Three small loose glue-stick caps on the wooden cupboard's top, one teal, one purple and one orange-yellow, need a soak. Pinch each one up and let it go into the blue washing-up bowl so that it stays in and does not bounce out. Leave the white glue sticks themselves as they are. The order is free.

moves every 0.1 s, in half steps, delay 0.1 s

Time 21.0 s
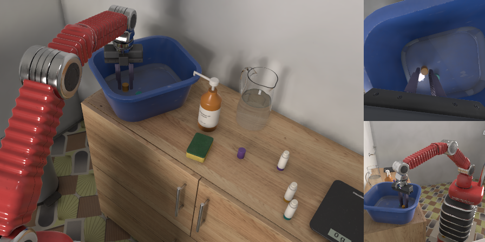C545 R460717509499600500599501514039

hold
hold
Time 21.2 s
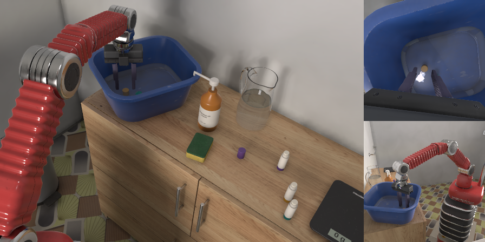C545 R460717509499600500599501514054

hold
hold
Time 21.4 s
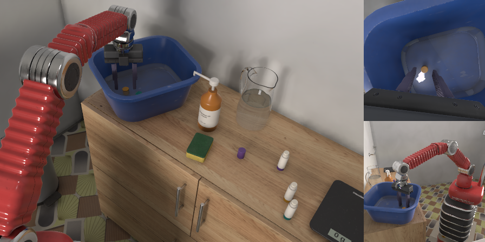C545 R460717509499600500599501514054

hold
R500478497
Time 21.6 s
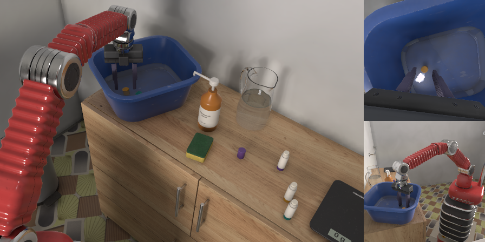C545 R460717509499600500599501514054

R500456497
R504432493
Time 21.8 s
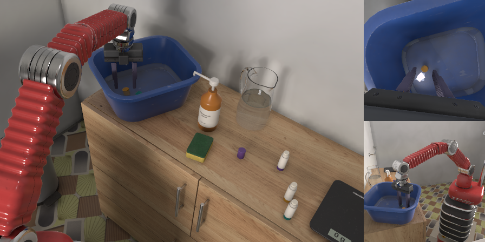C545 R460713509499600500599501514054

R509420486
R520410466
